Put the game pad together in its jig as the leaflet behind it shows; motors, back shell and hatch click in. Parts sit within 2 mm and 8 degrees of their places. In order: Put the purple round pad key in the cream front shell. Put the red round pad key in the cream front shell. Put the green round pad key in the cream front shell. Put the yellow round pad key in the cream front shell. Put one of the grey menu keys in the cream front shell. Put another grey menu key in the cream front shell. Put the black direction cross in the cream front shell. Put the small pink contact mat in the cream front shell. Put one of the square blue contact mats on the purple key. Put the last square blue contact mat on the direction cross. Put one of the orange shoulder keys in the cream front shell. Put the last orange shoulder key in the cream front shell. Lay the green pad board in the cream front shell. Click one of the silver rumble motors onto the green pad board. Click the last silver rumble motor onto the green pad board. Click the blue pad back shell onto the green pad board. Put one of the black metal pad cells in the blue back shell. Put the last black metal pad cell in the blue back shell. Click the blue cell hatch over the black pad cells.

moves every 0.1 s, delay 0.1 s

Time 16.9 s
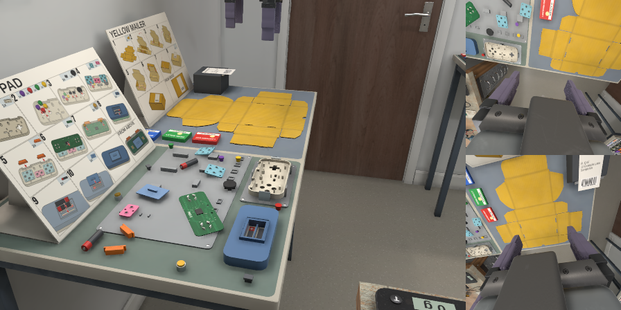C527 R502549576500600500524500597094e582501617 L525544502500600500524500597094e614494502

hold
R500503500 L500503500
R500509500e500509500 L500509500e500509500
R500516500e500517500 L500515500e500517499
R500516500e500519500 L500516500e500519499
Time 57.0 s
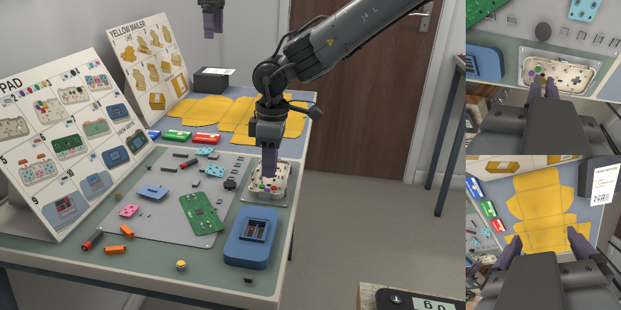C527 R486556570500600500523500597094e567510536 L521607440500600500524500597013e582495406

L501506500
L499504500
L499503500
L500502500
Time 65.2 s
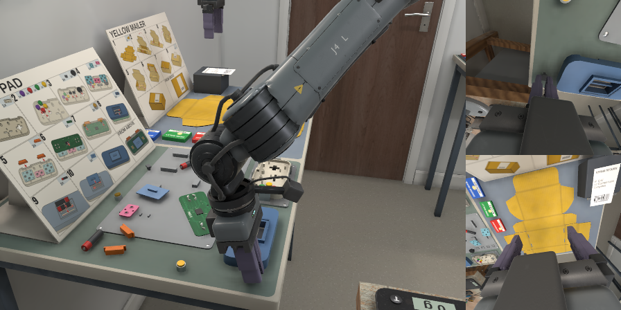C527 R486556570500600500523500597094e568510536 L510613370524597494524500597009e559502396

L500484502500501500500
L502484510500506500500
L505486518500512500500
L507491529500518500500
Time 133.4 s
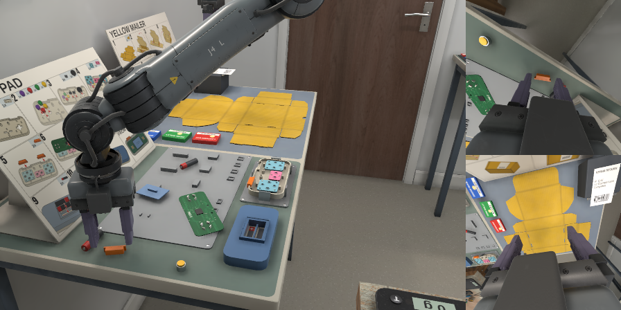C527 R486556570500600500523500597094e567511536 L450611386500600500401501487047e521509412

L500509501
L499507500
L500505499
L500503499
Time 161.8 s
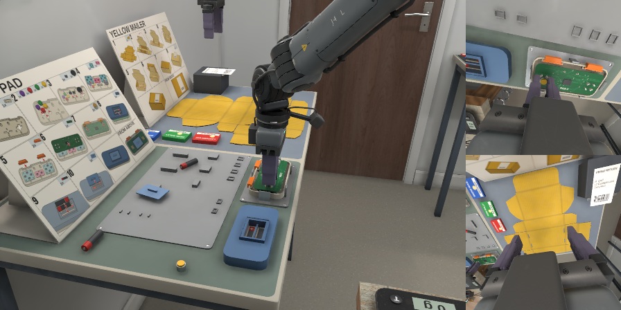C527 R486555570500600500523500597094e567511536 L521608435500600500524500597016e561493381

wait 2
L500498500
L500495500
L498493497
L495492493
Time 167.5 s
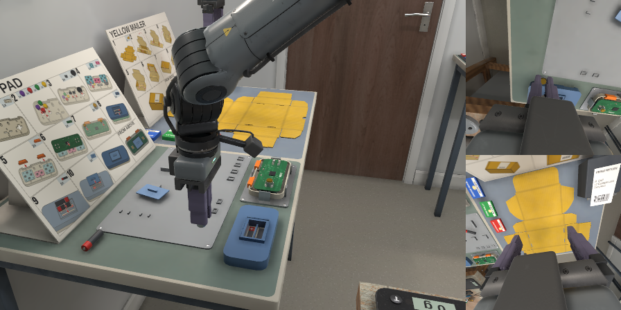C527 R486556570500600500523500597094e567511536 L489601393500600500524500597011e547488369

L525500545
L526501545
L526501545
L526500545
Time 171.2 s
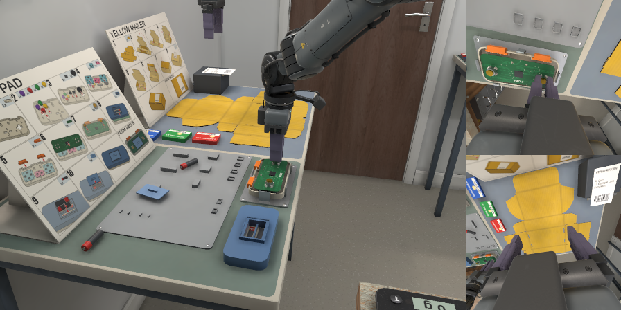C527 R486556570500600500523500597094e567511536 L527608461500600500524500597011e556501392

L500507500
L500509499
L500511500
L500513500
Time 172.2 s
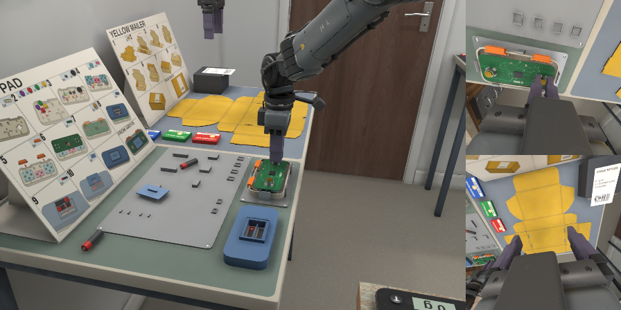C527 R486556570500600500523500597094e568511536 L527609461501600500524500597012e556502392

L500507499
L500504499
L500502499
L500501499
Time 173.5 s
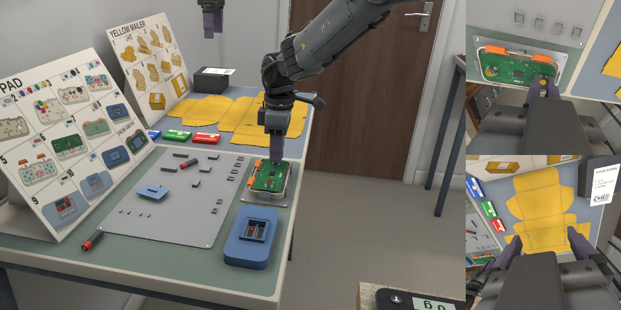C527 R486555570500600500523500597094e567511536 L527608460500600501523499597016e556501392

L500494499
L499492494
L497490488
L494493475e502489481
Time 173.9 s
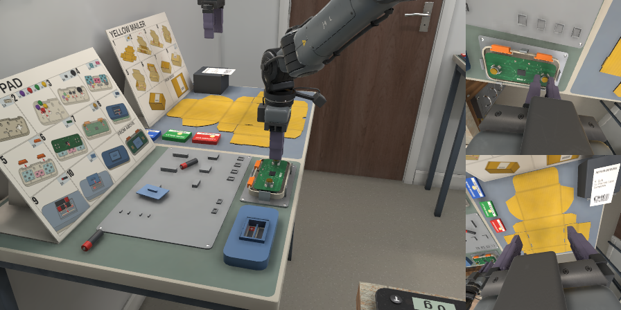C527 R486555570500600500523500597094e567511536 L527605459500600501523499597016e557500390

L491496464500500500540
L489498454500501500540
L489500450500500500540
L487501448500500500540
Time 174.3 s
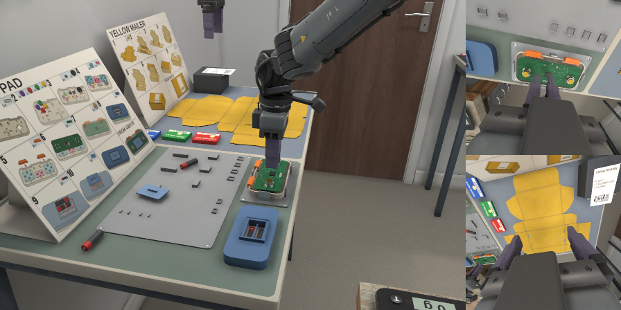C527 R486556570500600500523500597094e567510536 L522604439500600501523499597016e560492378

L487501449500500500540
L487500449500500500540e495483478
L488500449499500500534
L487500449
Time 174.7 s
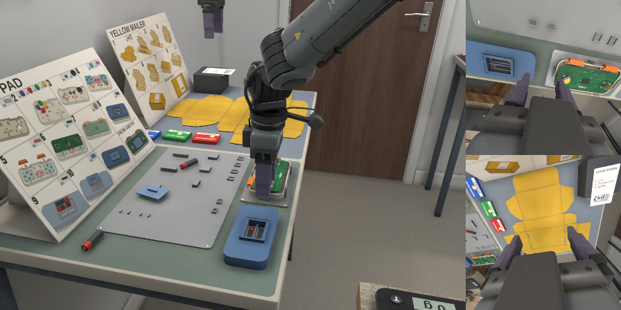C527 R486555570500600500523500597094e567510536 L516604416500600500523500597056e558485369

L488501453
L491502461
L493503472
L496504484
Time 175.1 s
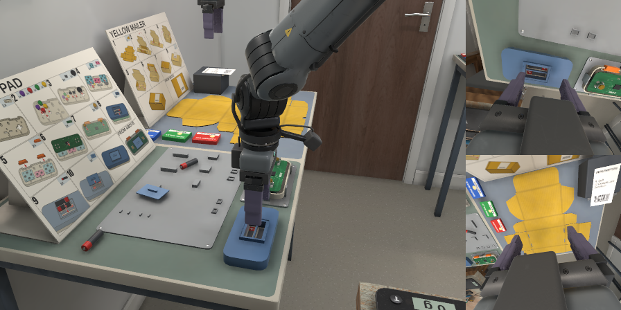C527 R486556570500600500523500597094e567510536 L513604400500600500523500597074e556481364

L498504494
L500503499
hold
hold
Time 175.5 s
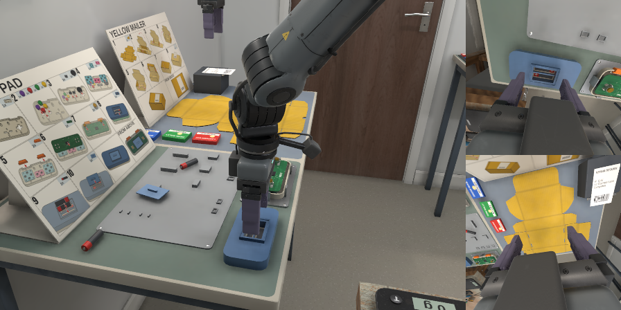C527 R486555570500600500523500597094e568510536 L512606397500600500523500597074e555480363

hold
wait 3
L500504501
L500508501
L501510501
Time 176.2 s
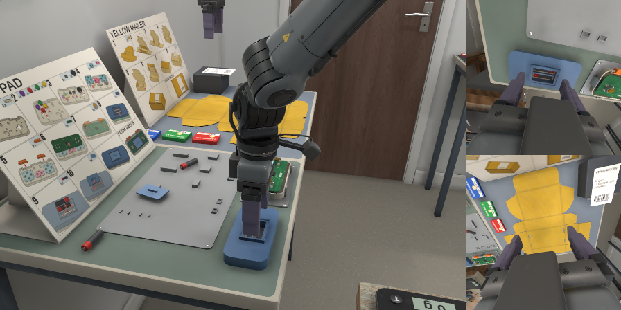C527 R486556570500600500523500597094e568510536 L512607397500600500523500597074e555482364

L500510500
L500509500
L500507500
L501505500
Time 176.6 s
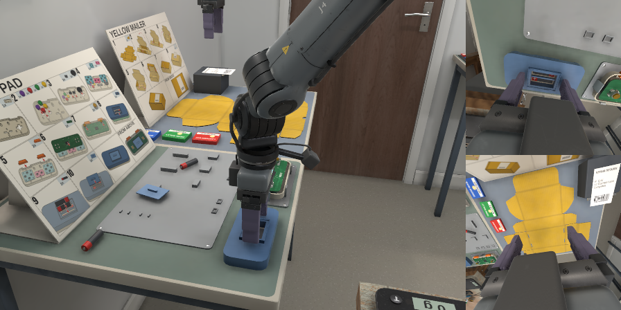C527 R486555570500600500523500597094e568510536 L512611397500600500523500597074e554483366

L500503500
hold
hold
L499500500500500501494
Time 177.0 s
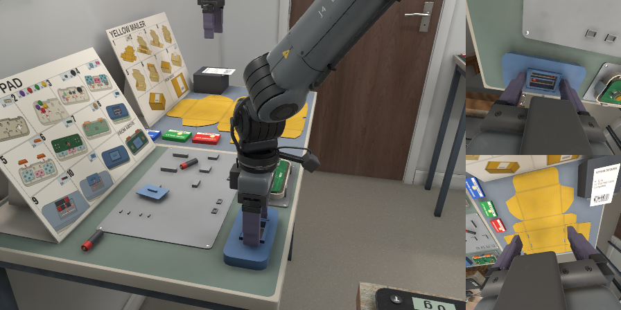C527 R486556570500600500523500597094e568510536 L512612397500600500523500597074e554484367

hold
hold
hold
hold
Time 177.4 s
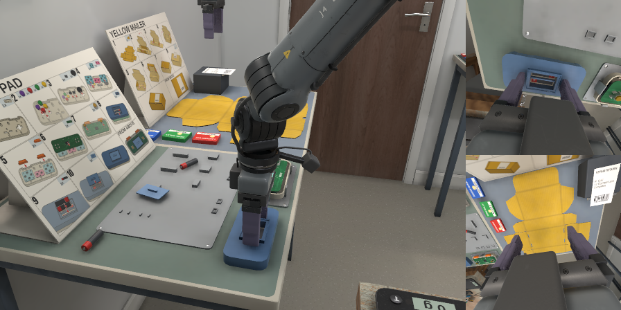C527 R486556570500600500523500597094e568510536 L512612397499600500523500597068e554484367

L500500499500500500494
hold
L500500500500500500494
hold
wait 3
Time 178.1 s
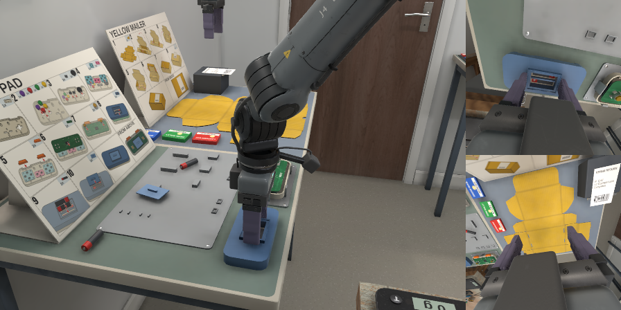C527 R486556570500600500523500597094e568510536 L512612397499600500523500597064e554484367

L500496500
L500492500
L500487500
L501482503
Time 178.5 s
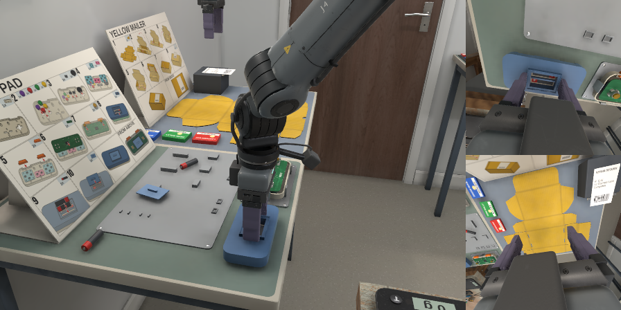C527 R486556570500600500523500597094e568510536 L512609397499600500523500597064e555482365

L503480511
L505481519
L508485530
L510489539e505506506
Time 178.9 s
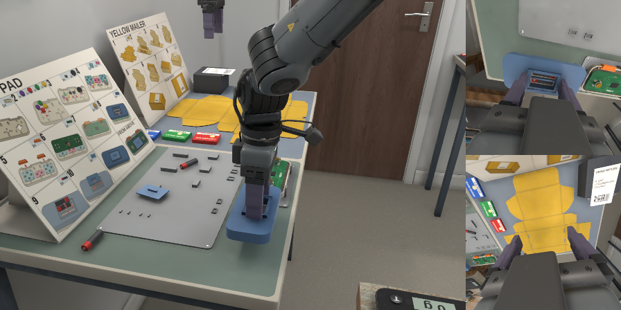C527 R486556570500600500523500597094e567510536 L514601405499600500523500597064e558480364

L510494543
L509498543
L511500544
L511500544
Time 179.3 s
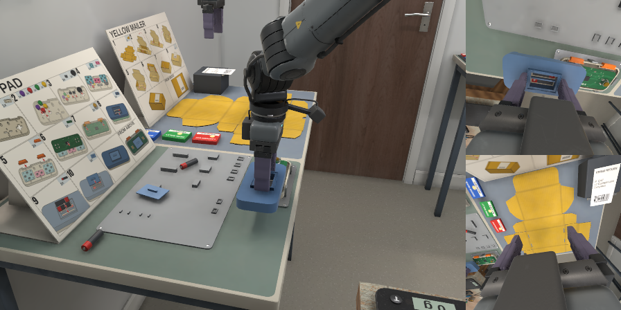C527 R486556570500600500523500597094e567511536 L518599422500600500523500597064e560484368

L510500543
L509500541
L509502536
L508504529
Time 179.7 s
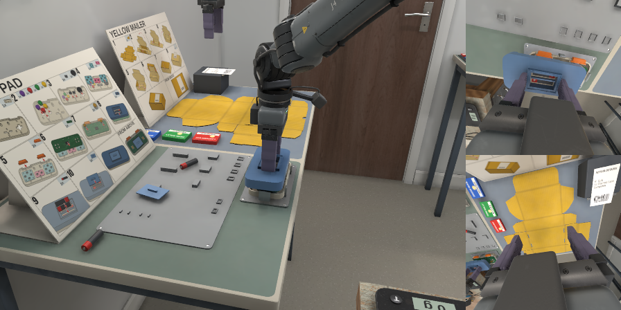C527 R486555570500600500523500597094e567511536 L523599441500600500523500597064e560491376

L504506518
L502506508
L501506502
L500506501
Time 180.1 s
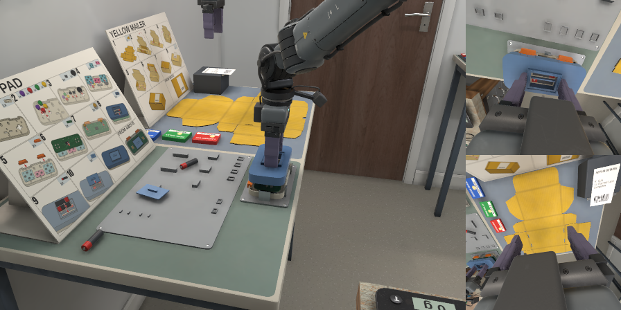C527 R486556570500600500523500597094e567511536 L524602448499600500523500597064e558495381

L500504500
L500503500
L500502499
hold
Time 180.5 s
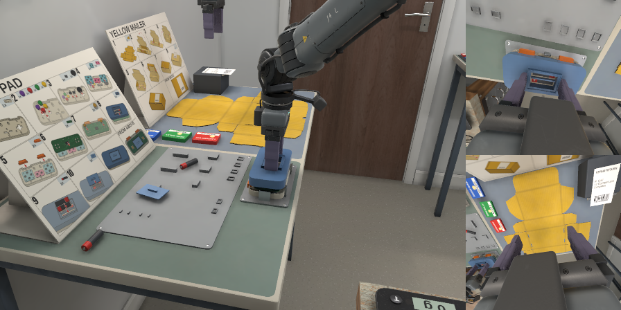C527 R486556570500600500523500597094e567511536 L524604448499600500523500597064e558496382

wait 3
L500500500
hold
hold
L500501500
hold
L500502500
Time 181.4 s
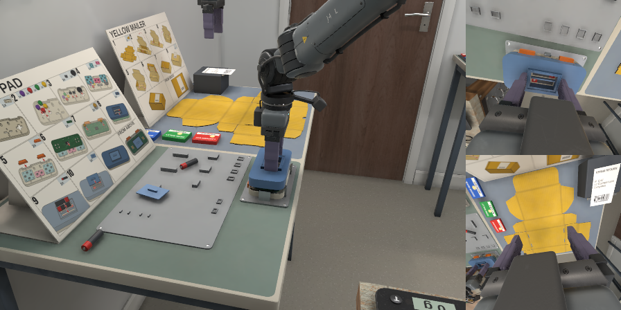C527 R486556570500600500523500597094e567511536 L524604448499600500523500597064e558496383

L500503500
L500503500
L500503500
L500503500
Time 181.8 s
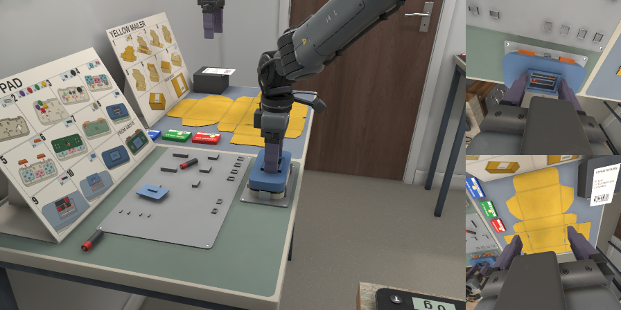C527 R486556570500600500523500597094e567511536 L524605448499600500523500597064e558496383

hold
L500501500
hold
hold
L502501499
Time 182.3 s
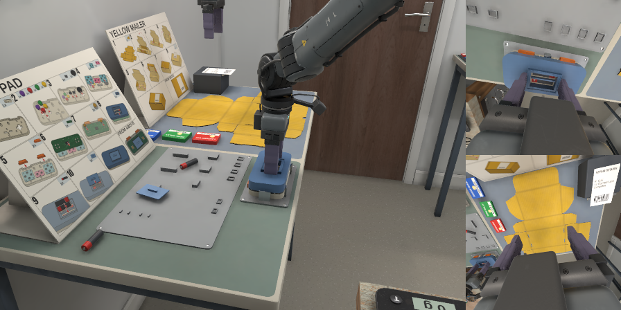C527 R486556570500600500523500597094e567511536 L524606448499600500523501597064e558497384

L503501499
L503501501
L502501503
L500500503
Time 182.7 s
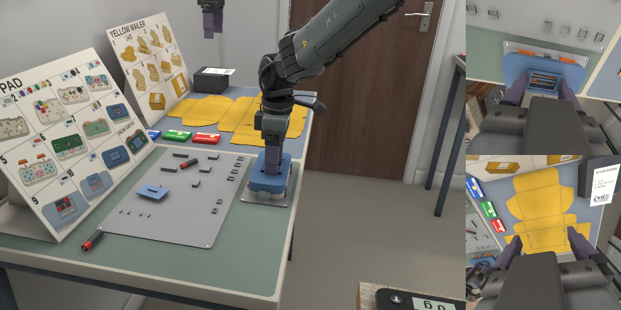C527 R486556570500600500523500597094e567511536 L524606448499600500523500597064e558497384

L498500501
L497500500
L498500498
L499500497
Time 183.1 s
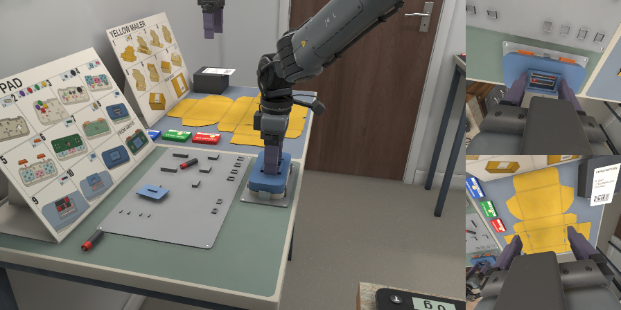C527 R486556570500600500523500597094e567511536 L524606448500600500524500597064e558497384

L501500497
L502501498
L503501499
L502500501
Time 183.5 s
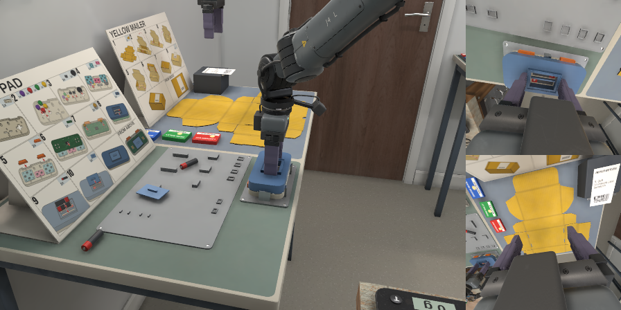C527 R486555570500600500523500597094e567511536 L524606448499600500523500597064e558497384

L501500502
L500500502
L498500501
L498500499
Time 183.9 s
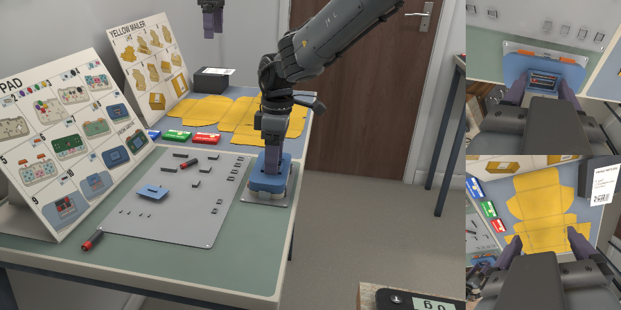C527 R486556570500600500523500597094e567511536 L524606448499600500523500597064e558497384

L498500498
L500500497
hold
L501501499
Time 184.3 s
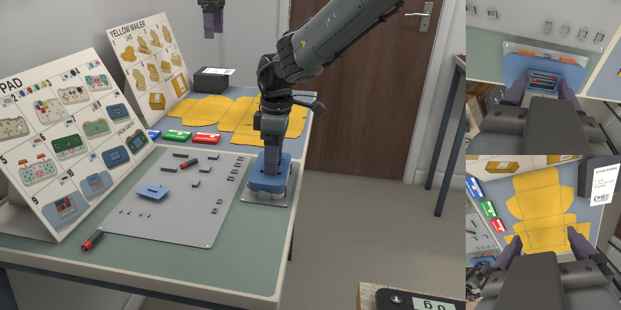C527 R486555571500600500523500597094e567511536 L524606448499600500523500597064e558497384

hold
L501501500
hold
hold
hold
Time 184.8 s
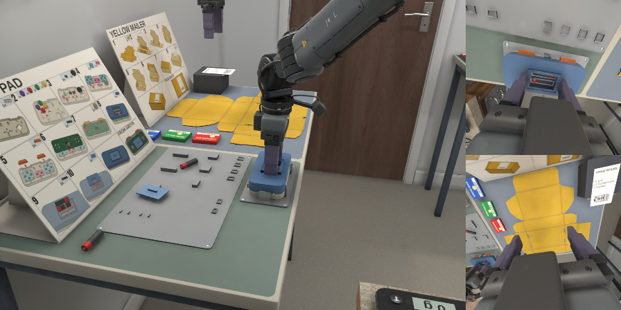C527 R486556570500600500523500597094e567511536 L524606448499600500523500597064e558497384

L500504500
L500506500
L500509500
L500512500
L500513499
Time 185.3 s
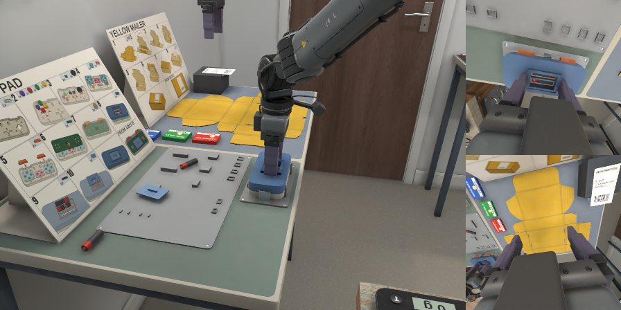C527 R486556570500600500523500597094e567511536 L524607448499600500523500597065e558497384

L500514499
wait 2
L501511499e495502502
L501507499e495501500
L501504499
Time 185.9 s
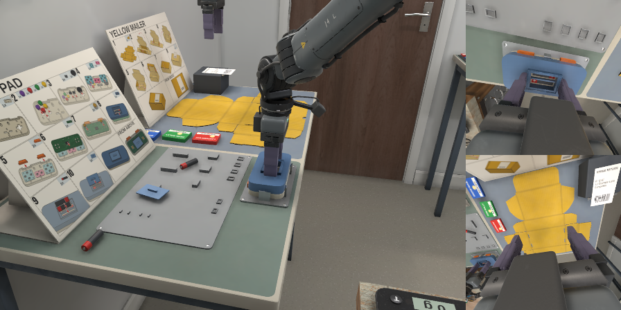C527 R486556570500600500523500597094e568511536 L524607448500600500523500597065e557497384

L500501500
L500500500
L500499500500500500510
L500499500500500500503
hold
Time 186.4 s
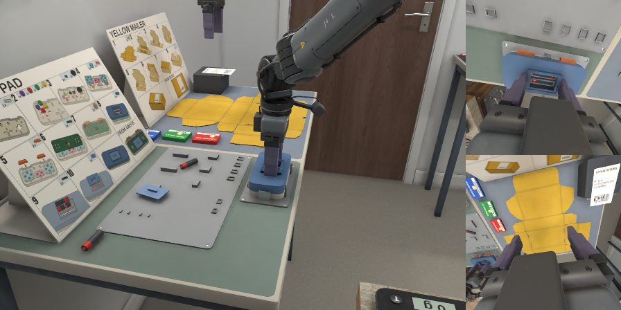C527 R486555570500600500523500597094e567511536 L524607448500600500523500597065e557497384

hold
hold
hold
hold
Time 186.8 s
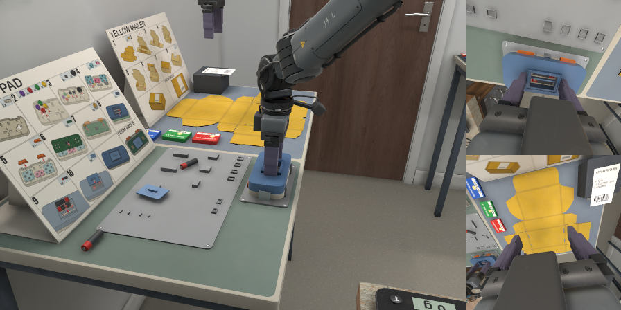C527 R486555570500600500523500597094e567510536 L524607448500600500523500597068e557497384

L500498500
L500494499
L498491498
L495491496
L487494491
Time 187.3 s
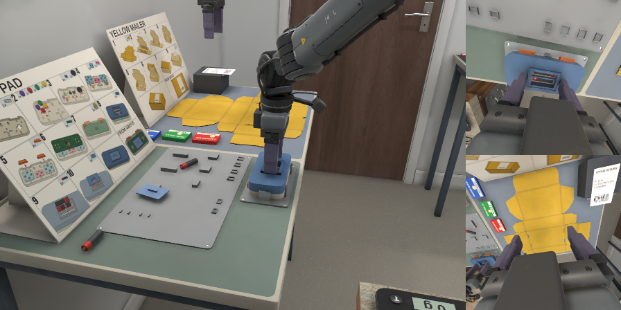C527 R486555570500600500523500597094e567510536 L524604448499600500523500597068e558496383

L477496485
L467498480500501500500
L461500476500501500494
L458500474500501500500
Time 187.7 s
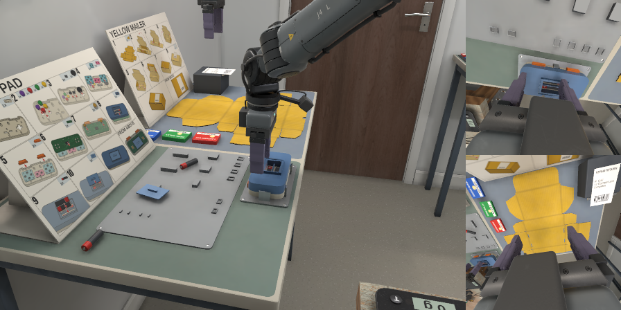C527 R486556570500600500523500597094e567510536 L514602442500600500524500597068e558495382

L458500474
L458500474500501500500
L458500474e479506502
L458500474500501500496
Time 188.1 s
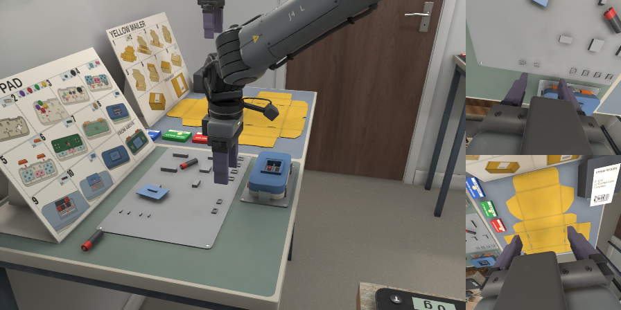C527 R486555570500600500523500597094e568511536 L493602428499600500526500597062e550498384

L458500473
L458500474500501500500
L458500474500502500500
L457500473
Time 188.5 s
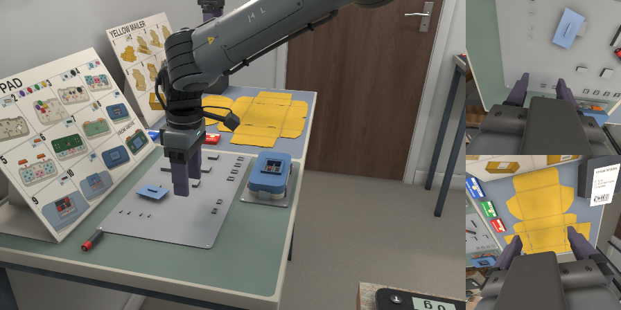C527 R486556570500600500523500597094e568511536 L474602417499600501527500596058e538501385

L458500473499501500500
L459500474
L458500474500501500500
L459501474
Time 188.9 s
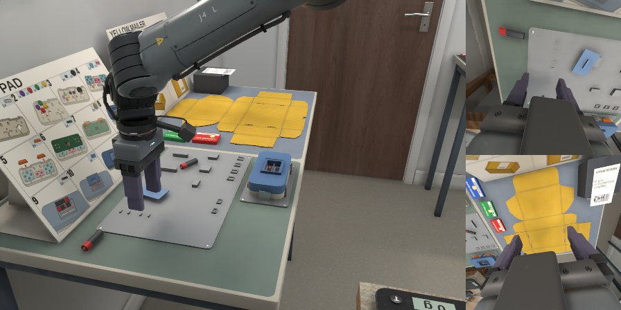C527 R486555570500600500523500597094e568511536 L456602405500600500529500596058e522500386

L461503475500501500500
L469507481
L477510486
L488511492
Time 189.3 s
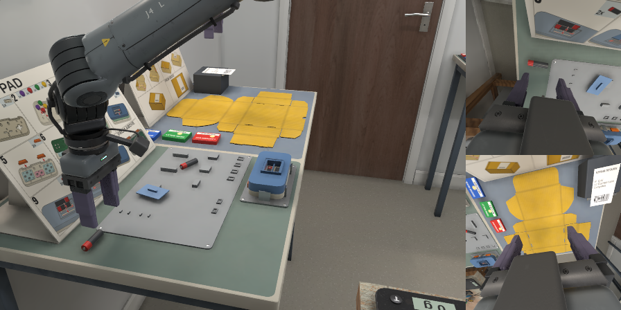C527 R486555570500600500523500597094e568511536 L440605395500600501530499595058e506497390

L495509497
L499505499
L500503500
hold
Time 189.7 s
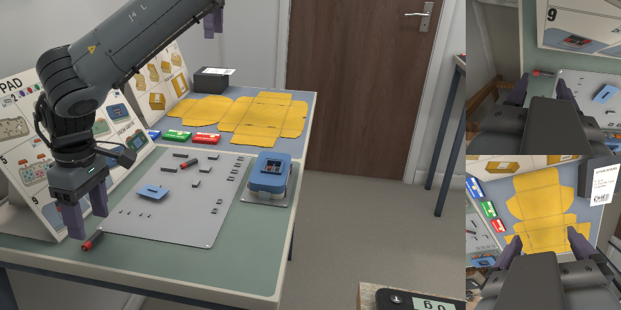C527 R486556570500600500523500597094e568511536 L438608394500600500530500595058e503496392

hold
hold
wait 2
L500503500
L500507500
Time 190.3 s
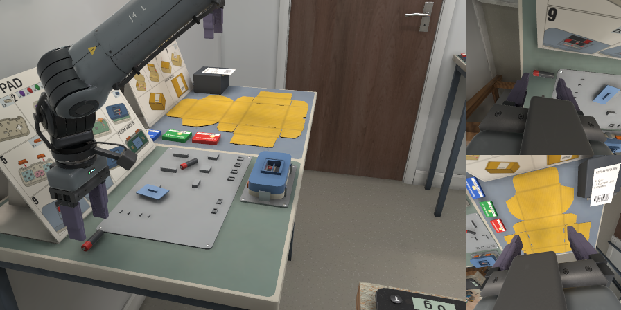C527 R486556570500600500523500597094e567511536 L438608393500600500530500595058e503497392

L500510501
L500511501
L501509501
L500507500
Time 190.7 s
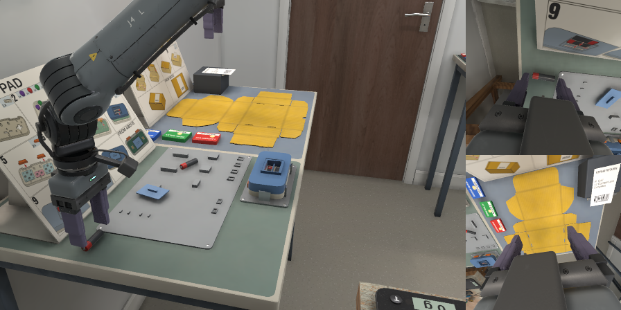C527 R486556570500600500523500597094e568511536 L438613394500600500530500595058e499496396

L500505500
L500503500
hold
hold
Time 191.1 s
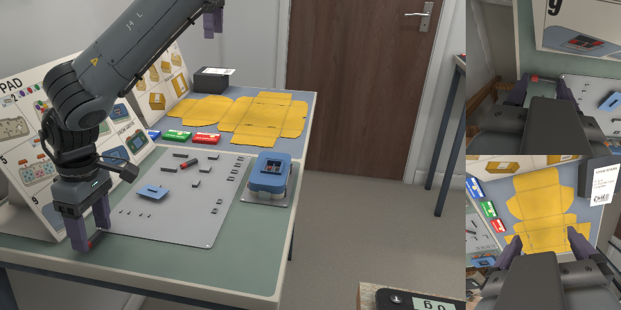C527 R486556570500600500523500597094e568511536 L438615394500600500530500595058e498496397

L500500500500500500494
hold
hold
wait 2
L500500500500500500494
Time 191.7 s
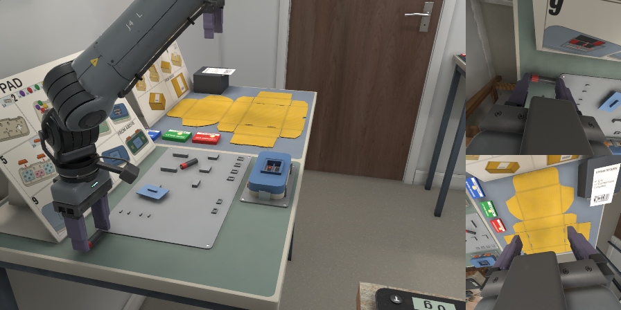C527 R486556570500600500523500597094e567511536 L438615394500600500530500595052e498496397

hold
L500500500500500500494
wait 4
L500496500
L500492501
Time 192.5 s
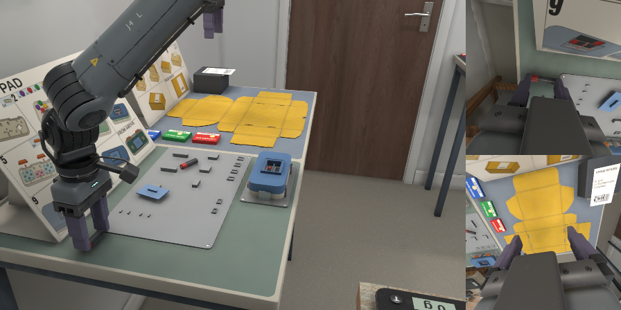C527 R486556570500600500523500597094e567511536 L438614394500600500530500595048e499496396

L501487500
L503482501
L510479506
L520479512
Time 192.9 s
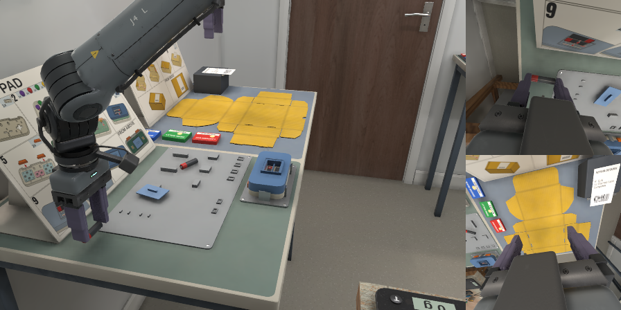C527 R486556570500600500523500597094e567511536 L438609394500600500530500595048e503497392

L531482518
L538485522500499500500
L542490525
L544496527501499499500
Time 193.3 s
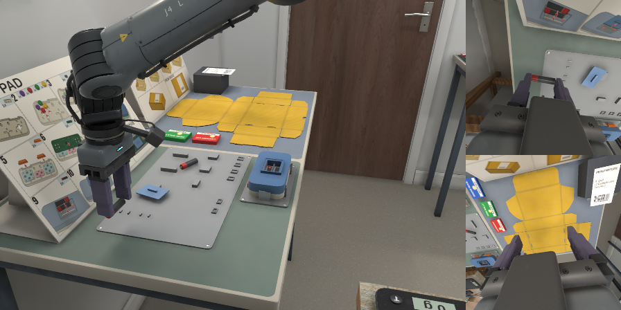C527 R486556570500600500523500597094e567511536 L453600403499600500529501596048e525500385

L544499527
L543500526500499500500
L543501526500498500500
L543501527
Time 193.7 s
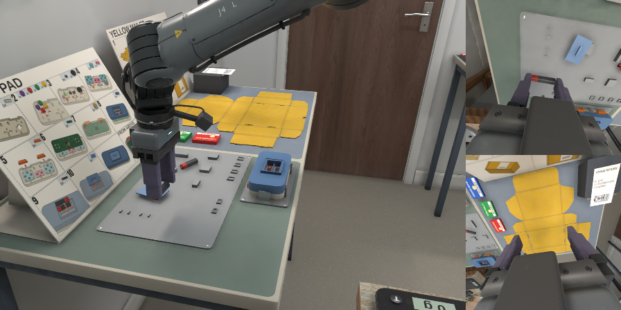C527 R486556570500600500523500597094e567511536 L472599414500600500528500596048e541500384

L543501526500499500500
L543500526
L543500526500499500500
L543501526
